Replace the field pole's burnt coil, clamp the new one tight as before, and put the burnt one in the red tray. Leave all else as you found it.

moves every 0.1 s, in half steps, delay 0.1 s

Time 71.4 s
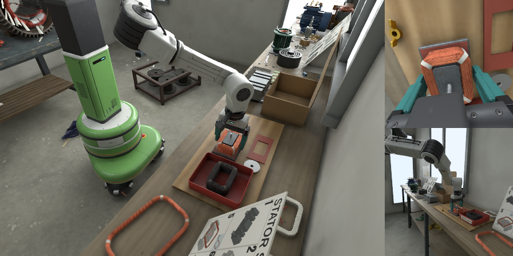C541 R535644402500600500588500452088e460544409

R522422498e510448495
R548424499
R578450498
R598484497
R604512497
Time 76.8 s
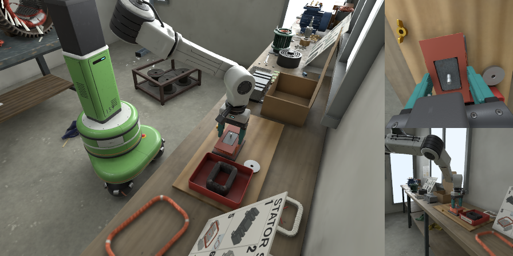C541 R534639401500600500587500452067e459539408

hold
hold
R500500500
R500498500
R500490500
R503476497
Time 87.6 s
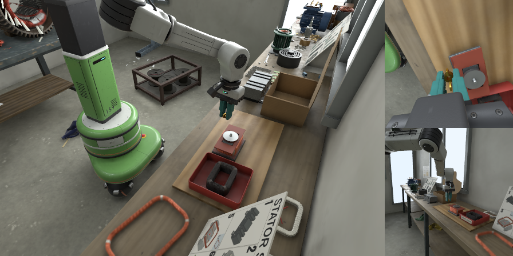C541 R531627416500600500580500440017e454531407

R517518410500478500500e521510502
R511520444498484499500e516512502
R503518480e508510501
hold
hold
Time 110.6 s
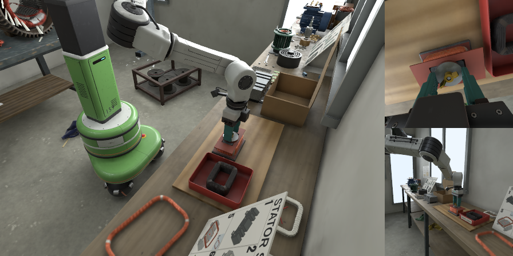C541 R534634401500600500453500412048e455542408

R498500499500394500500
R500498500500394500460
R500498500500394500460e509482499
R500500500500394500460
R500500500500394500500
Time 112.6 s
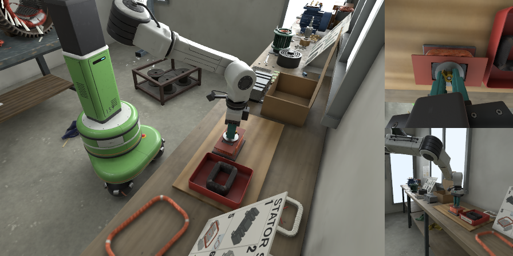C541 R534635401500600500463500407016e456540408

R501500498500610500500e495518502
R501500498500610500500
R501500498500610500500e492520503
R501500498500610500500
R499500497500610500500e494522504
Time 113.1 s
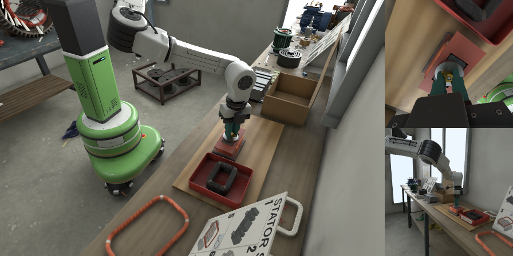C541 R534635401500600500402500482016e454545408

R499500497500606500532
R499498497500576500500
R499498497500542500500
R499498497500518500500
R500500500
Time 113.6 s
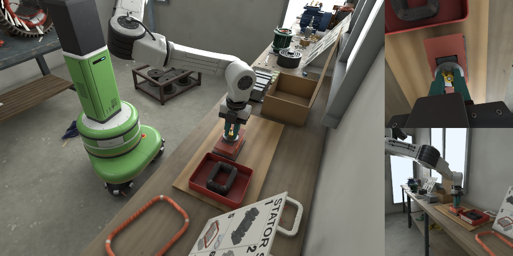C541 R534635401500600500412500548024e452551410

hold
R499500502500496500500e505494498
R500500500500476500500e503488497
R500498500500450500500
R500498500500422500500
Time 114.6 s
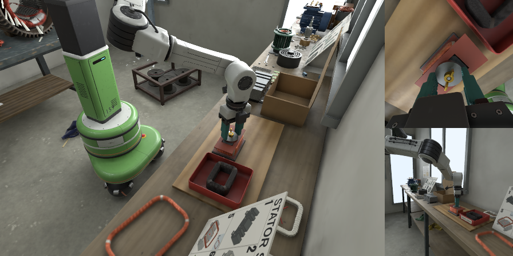C541 R534635401500600500415500447048e455544408

R499500502500388500500
R501498498498386499500e510478497
R500500500500386500500
R500500500500386500460e507478498
R498500499500386500460
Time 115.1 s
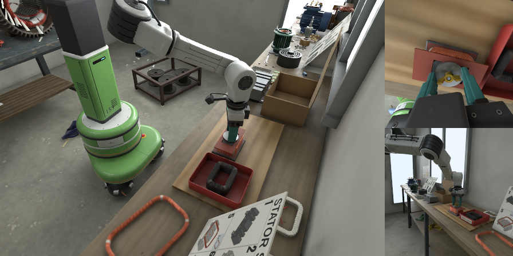C541 R534635401500600500503500400048e457539408

R500498500499386502460
R500498500500388500500e509484499
R500500500500396500460
R498500499498432499500
hold
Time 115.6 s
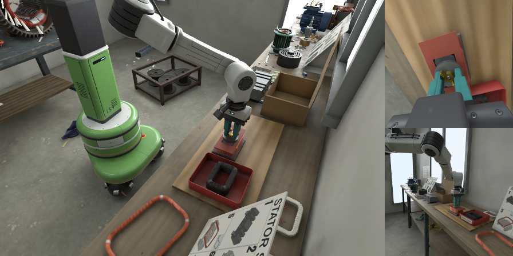C541 R534635401500600500585500447019e459535407

R500498500500496500500
hold
hold
hold
R500498500500548500500e500502500
R500498500500594500500
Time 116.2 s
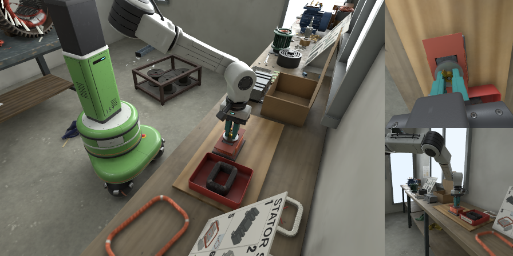C541 R534635401500600500586500449016e459535407

R500498500500612500500e491512501
R500498500500612500500
R500498500500614500500e491512501
R501498498500614500500
R501498498500614500500e493516502
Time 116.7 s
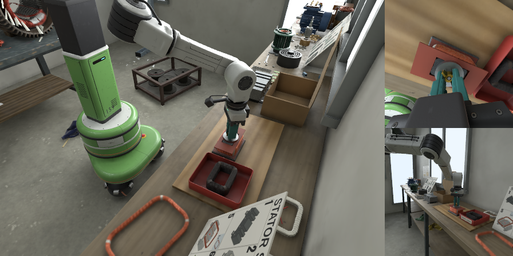C541 R534635401500600500500500400016e457538408

R501498498500614500500
R501498498500614500500e495518502
R501498498500614500500
R501498498500614500500e490516503
R501498498498614499500
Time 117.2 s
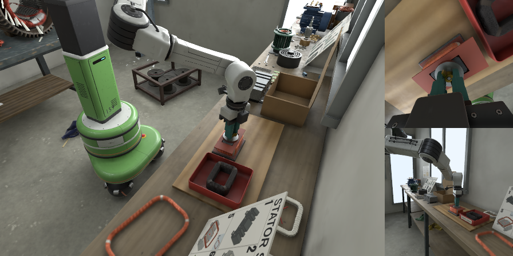C541 R534635401500600500414500450016e455544408

R501498498498614499500e492520503
R499498497500610500532
R499498497500590500500
R499498497498566499500e495512502
R499498497498536499500
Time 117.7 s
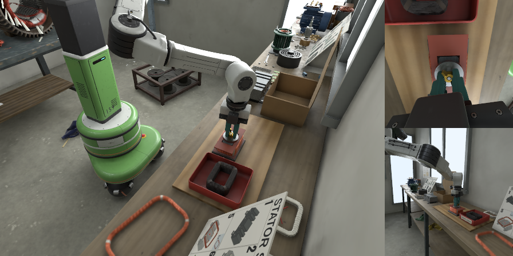C541 R534635401500600500408500539018e453550409

hold
hold
R499500502500496500500
R499500502500476500500
R500500500500452500500
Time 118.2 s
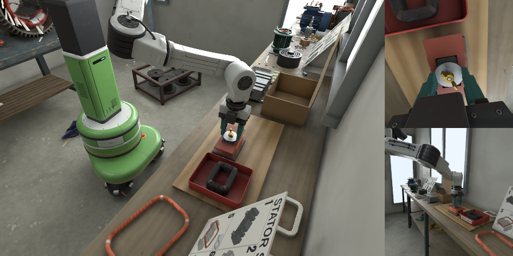C541 R534635401500600500411500546048e453550409

R500500500500422500500e506478496
R500500500500400500500
R502498501500388500500
R499500502499386502500e512478496
R500498500499386502500
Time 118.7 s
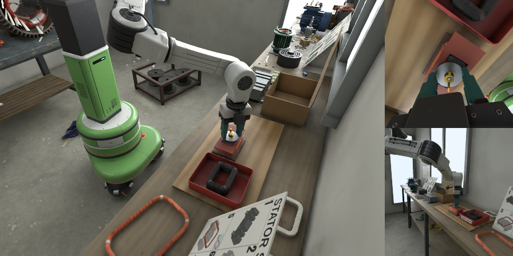C541 R534635401500600500406500466048e454546409

R500498500500386500500e508474497
R500500500500388500500
R500498500500388500500
R499498502500386500500e510478497
R500498500500386500460
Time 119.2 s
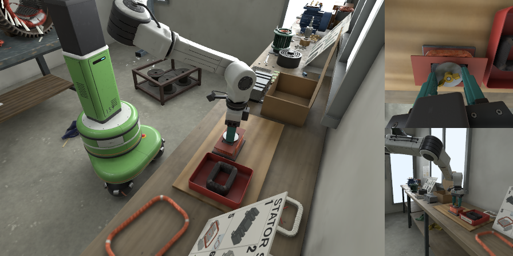C541 R534635401500600500482500402048e456541408

R500498500500386500460
R498500499500386500460e509484499
R500500500500388500460
R500500500499396502490
R501500503500432500490
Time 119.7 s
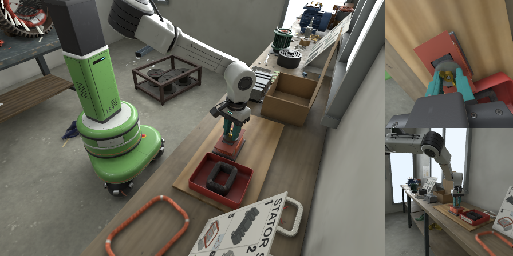C541 R534635401500600500576500435022e458536407

R499498502500474500482
R500498500
R500498500500504500500
R500500500500524500500e500498500
R500500500500548500500
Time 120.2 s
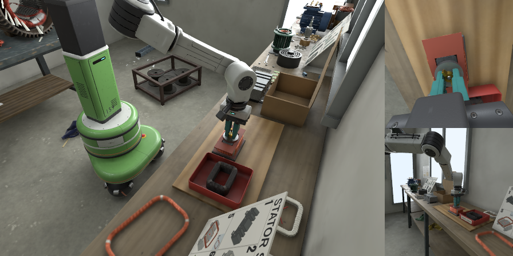C541 R534635401500600500586500449016e459535408

R500500500500576500500e496506500
R500500500500598500500
R500500500500608500500e491512501
R500500500500610500500
R501500498500612500500e493516502
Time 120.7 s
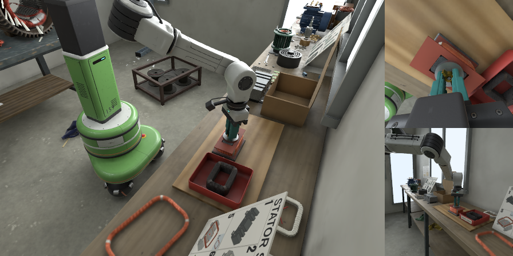C541 R534635401500600500524500403016e458537408

R501500498500612500500
R501500498498610499500e493516502
R501500498498610499500
R501500498500610500500e495520502
R501500498500610500500
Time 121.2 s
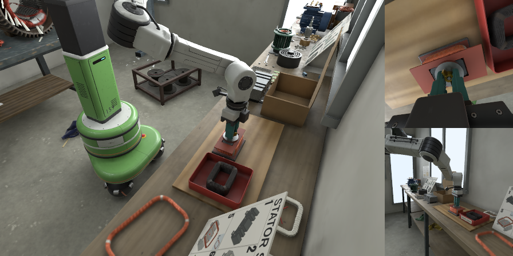C541 R534635401500600500429500429016e456542408

R501500498498610499500e490518503
R501500498498610499500
R499500497498610499500e494524504
R499500497498612499500
R499500497498612499500e492522505
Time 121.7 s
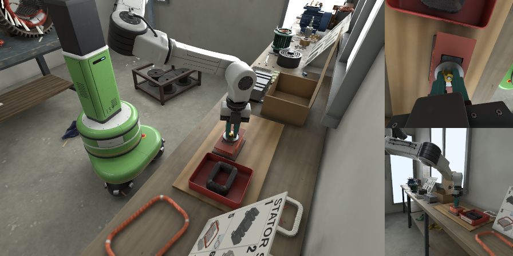C541 R534635401500600500402500522016e454548409

R499500497498610499500
R499500497500610500500e493524506
R499500497500604500500
R499500497498566499500
hold
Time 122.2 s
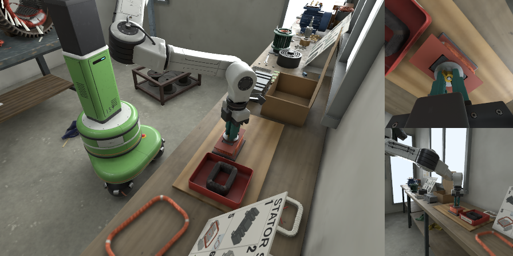C541 R534635401500600500462500593016e452555411

R499500497500504500500
hold
hold
R499500497500500500524
hold
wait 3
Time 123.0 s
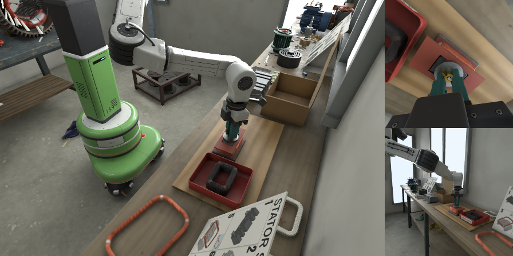C541 R534635401500600500467500594017e452556411

hold
R499498502
hold
R500496500
R500476500
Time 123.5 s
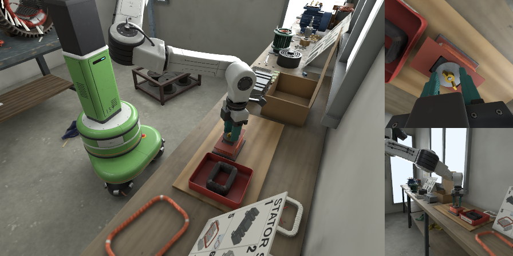C541 R534635401500600500467500594040e452556411

R500454500500498500540e495470492
R497444501500484500540e494460489
R497446503500470500540e491460490
R491446507500462500540
R484448509500460500540
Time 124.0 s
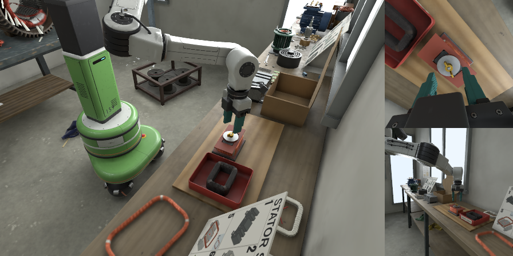C541 R534623401500600500453500588055e450549409

R473460515500460500535
R467472519500464500500
R476484512500478500500
R492494505
hold
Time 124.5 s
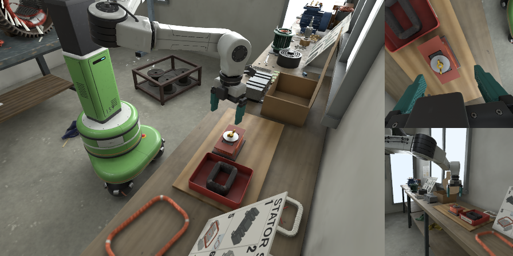C541 R528615405500600499430501571094e443542408

hold
hold
hold
R500502500
hold
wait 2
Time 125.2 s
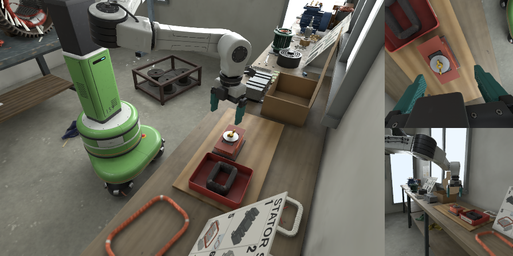C541 R528615405500600500430500571094e443542408

hold
hold
hold
hold
hold
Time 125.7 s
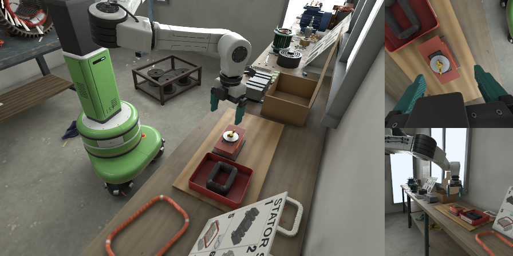C541 R528615405500600500430500571094e443542408

hold
hold
hold
hold
hold
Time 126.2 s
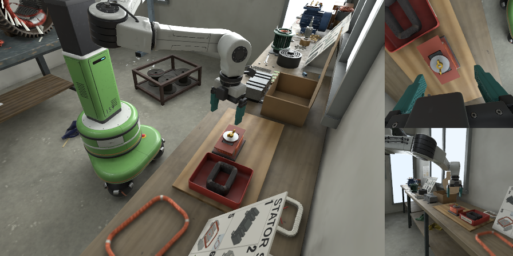C541 R528615405500600500430500571094e443542408

done
